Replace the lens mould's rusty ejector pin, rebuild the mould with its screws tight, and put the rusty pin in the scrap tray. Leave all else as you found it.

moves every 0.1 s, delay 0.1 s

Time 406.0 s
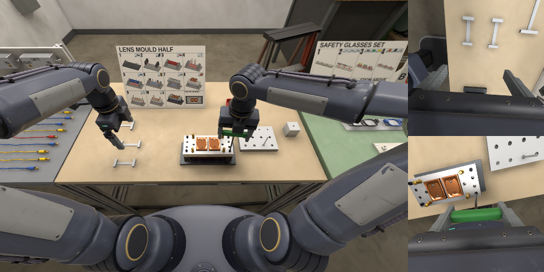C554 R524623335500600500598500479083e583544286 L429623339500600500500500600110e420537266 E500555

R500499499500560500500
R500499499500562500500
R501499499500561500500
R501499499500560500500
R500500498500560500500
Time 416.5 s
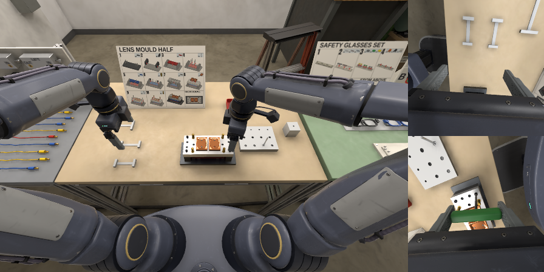C554 R525624334499600500483500401083e578540282 L429623339500600500500500600110e420537266 E500555

R500499499500439499500
R500499499500439500500e509506507
R501499499500438500500
R500499499500438500500
R500499499500439500500
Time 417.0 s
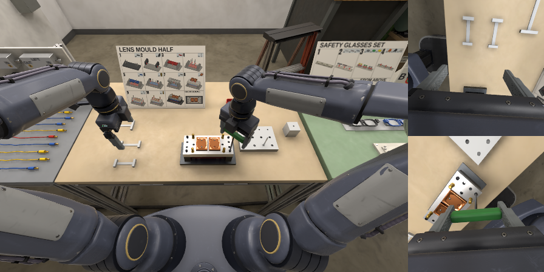C554 R524624335500600500586500449083e582543286 L429623339500600500500500600110e420537266 E500555

R500499499500443500500
R501499499500463500500
hold
hold
hold
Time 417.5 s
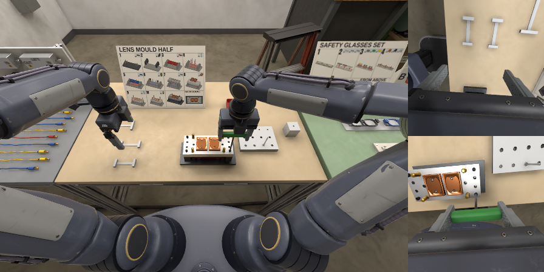C554 R524624335500600500600500501083e584545288 L429623339500600500500500600110e420537266 E500555

R500496498500500500500
R500494498500504500500
R500494499500524500500
R501497499500546500500
R501499499500558500500
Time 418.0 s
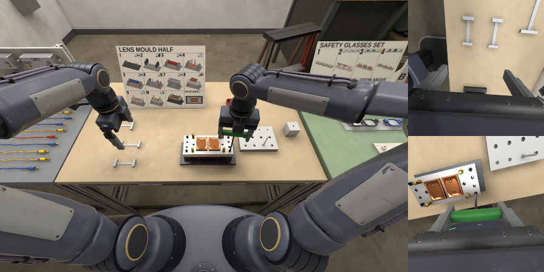C554 R525622334500600500595500469083e582543285 L429623339500600500500500600110e420537266 E500555

R500500499500560500500e494496495
R500499499500562500500
R501499499500560500500
R501499499500560499500
R500500499500562499500
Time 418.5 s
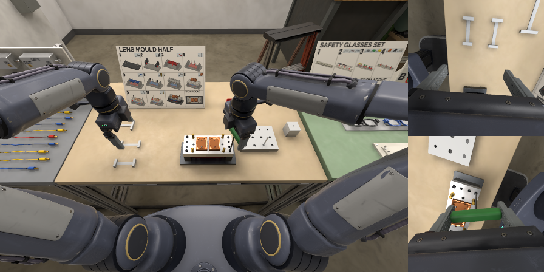C554 R525622334500600500528500404083e580541283 L429623339500600500500500600110e420537266 E500555

R500499499500562500500
R500499499500561500500
R501499498500561500500
R500499498500561500500
R500499498501562500500
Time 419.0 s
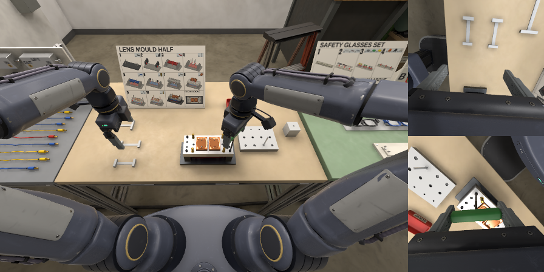C554 R525622334500600500427500432083e576539281 L429623339500600500500500600110e420537266 E500555

R500500499500561500500
R500500499500562500500
R500499499500561500500
R500499499501560500500
R500499499501561500500
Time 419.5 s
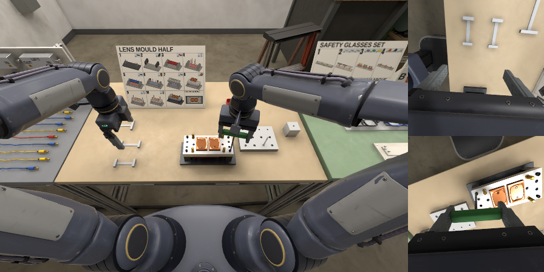C554 R525622334500600500406500533083e574538279 L429623339500600500500500600110e420537266 E500555

R500499499500562501500
R500499499500561501500e499499500
R500499499500562500500
R500500499500561500500
R500500499500561500500
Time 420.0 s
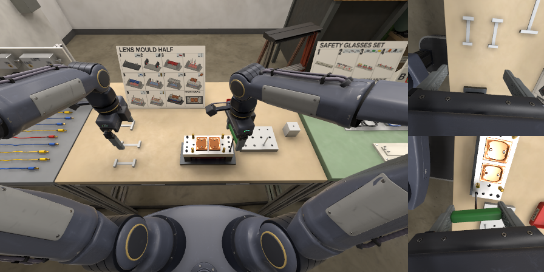C554 R524623334500600500498500600083e572537278 L429623339500600500500500600110e420537266 E500555

R500499499500557500500
R500500499500538500500
R500501499
R501502499
R501503499500500500500
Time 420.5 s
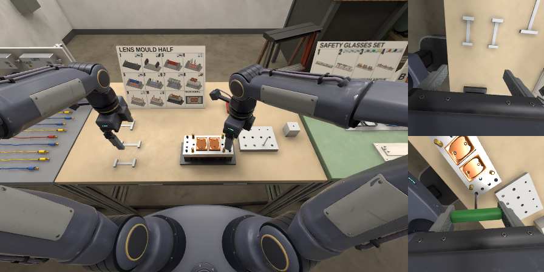C554 R524623334500600500550500587083e570536277 L429623339500600500500500600110e420537266 E500555

R501503499
R500502499500497500500
R500501498500477500500
R500500498500455500500
R501500498500444500500
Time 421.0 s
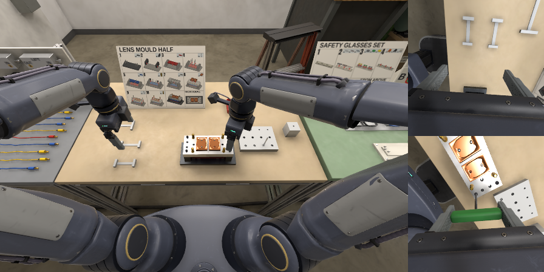C554 R524624334500600500531500595083e571537278 L429623339500600500500500600110e420537266 E500555

R501500498499441500500
R501500498499441500500
R501500498500441499500
R501500498500441499500
R501500499499441499500
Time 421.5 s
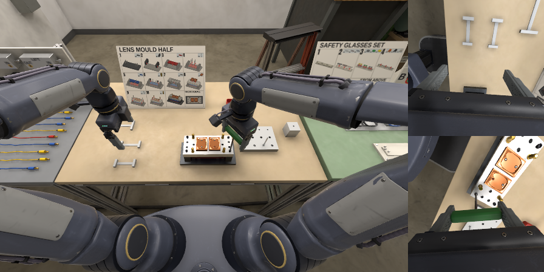C554 R524624334500600501433499574083e573537278 L429623339500600500500500600110e420537266 E500555

R501500499499441500500
R501500499499441500500e507504506
R501500499500441500500
R501500499500442499500
R501500499500441499500
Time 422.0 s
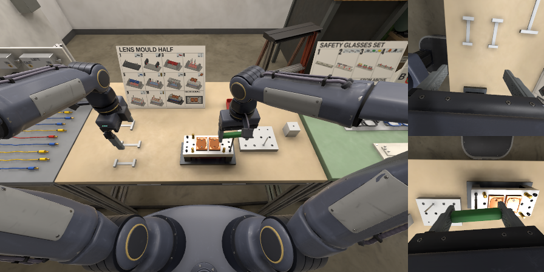C554 R525624334499600500405499469083e576539280 L429623339500600500500500600110e420537266 E500555

R501500499500441499500
R501499499500441500500
R501499499500441500500
R501499499500442499500
R500499499500442499500
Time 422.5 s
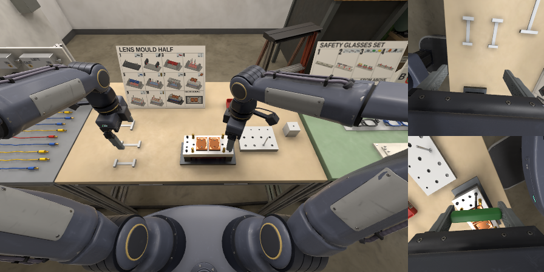C554 R525624334500600500480500402083e578540282 L429623339500600500500500600110e420537266 E500555

R500499499500441500500e508506508
R501499499500442500500
R501499499500441500500
R500499499500441500500
R500499499500441500500
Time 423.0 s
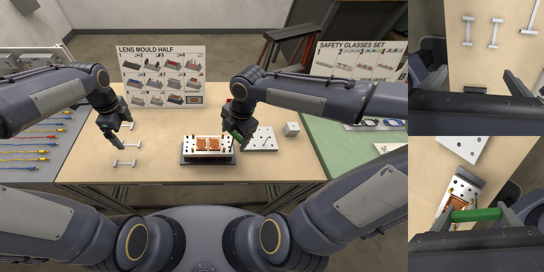C554 R525624334500600500575500434083e582543285 L429623339500600500500500600110e420537266 E500555

R500499499500445500500
R500500499501464500500
hold
hold
hold
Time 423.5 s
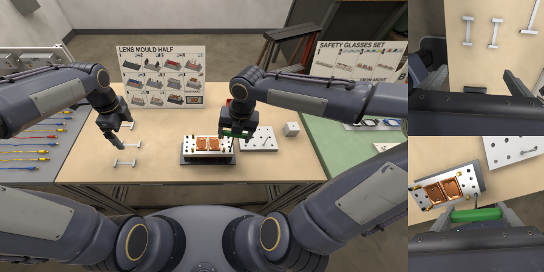C554 R525624335500600500598500480083e584545287 L429623339500600500500500600110e420537266 E500555

hold
hold
R499500499
hold
R500500499500499500500
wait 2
